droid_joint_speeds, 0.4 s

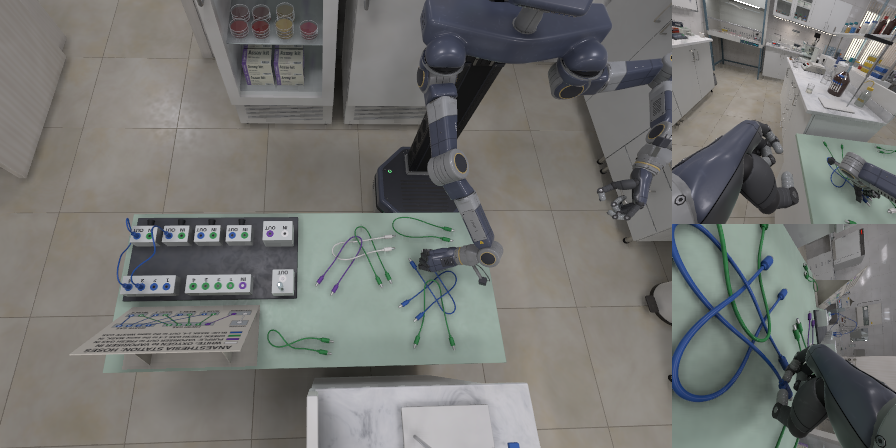R joints -7 78 -123 26 79 -98 86, 563 -190 760, -50 -26 -83, 47 -88 0, 2, tips 18 34 106, 19 58 108, 7 43 69, -10 40 61, -21 40 55. L joints 85 98 -79 108 109 -39 55, 504 234 1080, 20 -74 -64, -97 -26 0, 17, tips 17 -25 107, 17 -69 108, 6 -44 74, -10 -40 66, -22 -39 59. Torso joints 509. Base. Camera 897 -564 1963, -36 4 -93, 1 100 4

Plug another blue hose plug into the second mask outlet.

[0.00, 0.01, 0.00, 0.01, 0.00, -0.01, 0.00, 1.00, 0.000, 0.000, 0.000, 0.000, 0.000, 0.000, 0.000, 0.000, -0.007, 0.000, 0.002, -0.009, -0.002, 0.001, -0.006, 0.00, 0.00, 0.00, 0.00, 0.00, 0.00, 0.00, 0.83, 0.000, 0.000, 0.000, 0.000, 0.000, 0.000, 0.000, 0.000, 0.000, 0.000, 0.000, 0.000, 0.000, 0.000, 0.000, 0.000, 0.000, 0.000, 0.000]
